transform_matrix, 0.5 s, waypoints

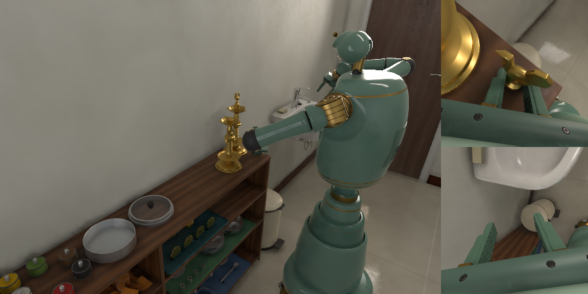R 358 -482 1076, 50 -2 -86, -81 -37 -46, 56. L 492 23 816, 33 -56 -76, -87 -50 -1, 25. Base. Camera -288 1341 1621, 55 -70 -45, -78 -63 2
right matrix: 0.309 -0.806 0.505 0.358 -0.929 -0.369 -0.020 -0.482 0.202 -0.463 -0.863 1.076; gripper: 0.056
left matrix: 0.374 -0.866 0.332 0.492 -0.663 -0.500 -0.557 0.023 0.648 -0.012 -0.761 0.816; gripper: 0.025
base: 0.000 0.000 0.000

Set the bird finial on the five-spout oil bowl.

right matrix: 0.309 -0.806 0.505 0.357 -0.929 -0.369 -0.020 -0.482 0.202 -0.463 -0.863 1.076
left matrix: 0.212 -0.912 0.352 0.444 -0.782 -0.375 -0.498 0.071 0.586 -0.169 -0.792 0.985; gripper: 0.015
